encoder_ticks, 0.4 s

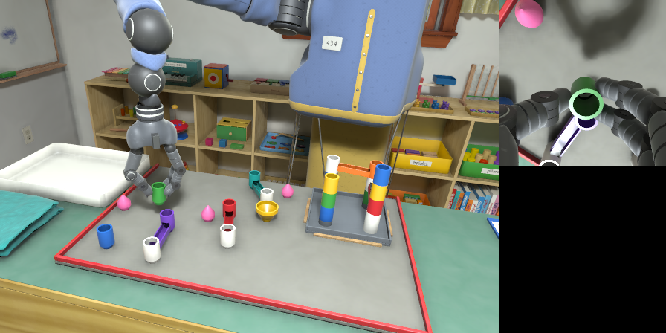R joints 111 43 -123 105 -68 10 10, 758 -299 105, 1 0 -100, -77 64 -1, 22, tips 0 -22 176, 15 22 178, -15 22 178. Torso joints 631. Base. Camera 1354 228 548, -81 -38 -44, -44 90 3
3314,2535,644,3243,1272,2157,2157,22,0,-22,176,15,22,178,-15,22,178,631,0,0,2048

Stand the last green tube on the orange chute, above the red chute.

3328,2493,688,3339,1254,2158,2293,7,0,1,165,15,3,170,-15,2,171,632,0,0,2048
